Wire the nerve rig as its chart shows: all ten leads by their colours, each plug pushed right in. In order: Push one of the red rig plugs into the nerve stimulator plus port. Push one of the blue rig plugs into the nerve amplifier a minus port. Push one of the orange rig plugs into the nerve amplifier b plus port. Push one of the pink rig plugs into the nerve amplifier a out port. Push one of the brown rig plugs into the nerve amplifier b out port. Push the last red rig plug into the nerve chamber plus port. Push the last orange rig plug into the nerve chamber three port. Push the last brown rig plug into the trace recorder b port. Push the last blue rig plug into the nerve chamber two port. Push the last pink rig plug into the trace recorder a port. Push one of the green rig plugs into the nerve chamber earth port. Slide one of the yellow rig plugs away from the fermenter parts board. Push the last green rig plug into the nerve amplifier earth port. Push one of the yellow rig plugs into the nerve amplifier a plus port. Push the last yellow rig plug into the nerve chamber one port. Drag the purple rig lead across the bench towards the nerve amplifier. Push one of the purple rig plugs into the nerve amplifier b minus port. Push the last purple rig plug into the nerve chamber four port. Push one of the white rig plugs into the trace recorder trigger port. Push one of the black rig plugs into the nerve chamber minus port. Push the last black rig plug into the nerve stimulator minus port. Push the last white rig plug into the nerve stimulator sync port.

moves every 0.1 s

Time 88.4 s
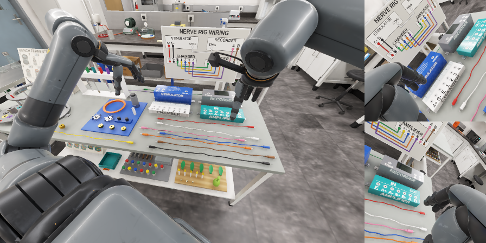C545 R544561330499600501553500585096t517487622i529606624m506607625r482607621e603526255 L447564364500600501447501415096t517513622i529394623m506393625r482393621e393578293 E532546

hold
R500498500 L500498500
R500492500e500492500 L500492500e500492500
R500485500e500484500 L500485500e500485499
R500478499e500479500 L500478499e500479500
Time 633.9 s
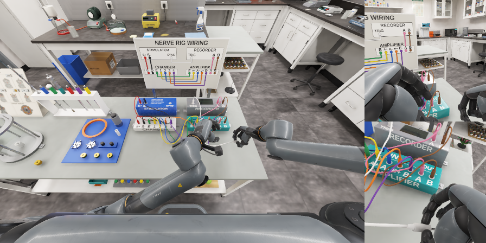C552 R567642329464591479512527596000t516535607i525555608m506545563r487542557e626543253 L535614324563575521499528404028t517475624i526431625m506431624r487459567e436623247 E500552

R483489495491504515500
R483489495491504515500
R482490495490503515500
R482490495490503515500
R482490495491503515500
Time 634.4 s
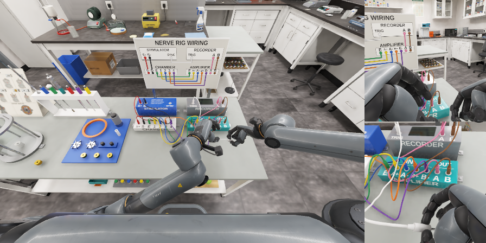C552 R557636326439572468508545589000t516535607i525555608m506545563r487542557e625540255 L535614324563575521499528404028t517475624i526431625m506431624r487459567e436623246 E500552

R483490495492503513500
R486492496493503510500
R491495498495502507500 L506506499e499499505
R496498499 L520522499e501498513
R499499500499500501500 L526529500e503498516
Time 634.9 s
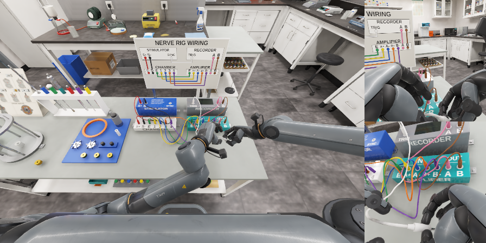C552 R551632324428560465504554584000t516535607i525555608m506545563r487542557e625540256 L540620324563575521499528404028t517475624i526431625m506431624r487459567e436623249 E500552

L517518500e503499510
hold
L499500499
hold
hold
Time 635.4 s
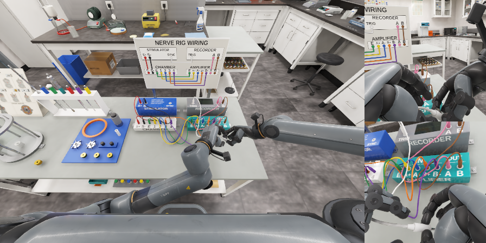C552 R551632324428560465504554584000t516535607i525555608m506545563r487542557e625540257 L543622324563575521499528404028t517475624i526431625m506431624r487459567e436623252 E500552

L506505501500500502500e501497510
L512510501500500503500e502495519
L512512501e504497514
L509511500
L505506499
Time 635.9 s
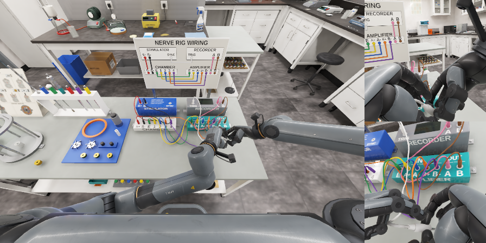C552 R551632324428560465504554584000t515535607i525555608m506545563r487542557e625540256 L547627324561577521498528404028t517475624i526431625m506431624r487459567e438622256 E500552

hold
hold
Lr500501500
Rt504509496r500501499 Lt500496499i500503500m500503500
Lt500494499i500505500m500505500
Li500505500m500505500
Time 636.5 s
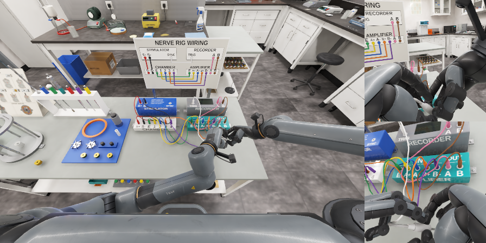C552 R551632324428560465504554584000t516535607i525555608m506545563r486543556e625540256 L547627324561577521498528404022t517472623i525434625m506434625r487460567e438622256 E500552

Lt500496500i500505500m500505500r500499500
Lt500497500i500505500m500505500
Lt500497500i499505500m500505500
Lt500496500i499505500m500505500
Lt500496500m500505500
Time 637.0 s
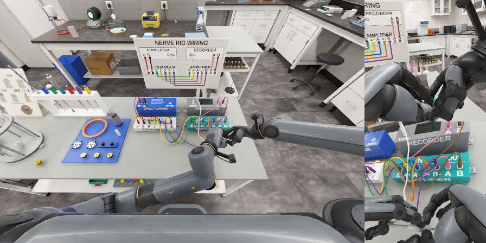C552 R551632324428560465504554584000t516535607i525555608m506545563r486543556e625540256 L547627324561577521498528404009t517467624i525441625m506442625r487459566e438622256 E500552

Lt500496500i500500499m500503500
Lt500495500m500499500
Lt500495500
Lt500494499
L500500500500500501500t501493499i500499500
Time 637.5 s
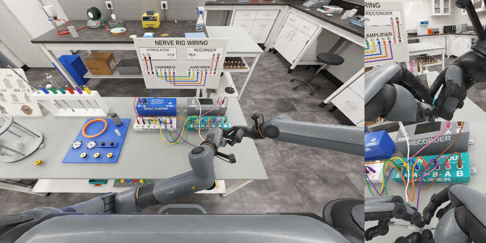C552 R551632324428560465504554584000t516535607i525555608m506545563r486543556e625540256 L547627324561577521498528404006t516463624i525439624m506441625r487459567e438622256 E500552

hold
L501500500t501494498i500503499m500504498
Lt502483493i499509497m500510495r500500498
Lt504473487i499514495m500515493r500500497
L500500500t505472486i499515495m500514493r500500497
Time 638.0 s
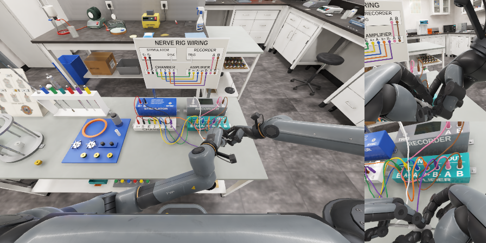C552 R551632324428560465504554584000t516535606i525555608m506545563r486543556e625540256 L548628324560577520497527404000t516459623i525439624m506447623r487459564e438622257 E500552

Lt505473487r500500497
Lr500500497
Lm500507496r500500497
Lr500500497
hold
Rt503506498i499492496 Lm500506497r500499497
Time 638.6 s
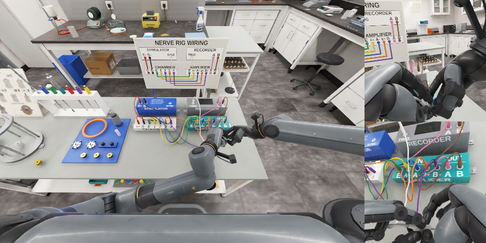C552 R551632324428560465504554584000t516535606i525555608m506545563r486543556e625540256 L548628324560577520497527404000t516458622i525439625m506451621r487459559e438622256 E500552

Rt501502500i500497499
Rt500499500i500501500
Rt500499500 Li499516494r500499499
Rt500498500i500501500
Rt500497500i500502499
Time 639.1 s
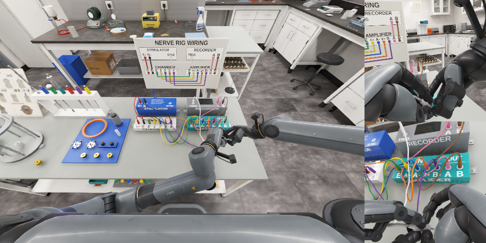C552 R551632324428560465504554584000t516534606i525557609m506545563r486543556e625540256 L548628324560577520497527404000t516458622i525439625m506451621r487458557e438622256 E500552

Rt500493501i500506499m500500502r500499502
Rt501492501i501507499m500499506r500499505
Rt501492502m500498507r500499505
Rt501494502i500502500m500499507r500499505
Rt502495502i500500501m500500505r500499505
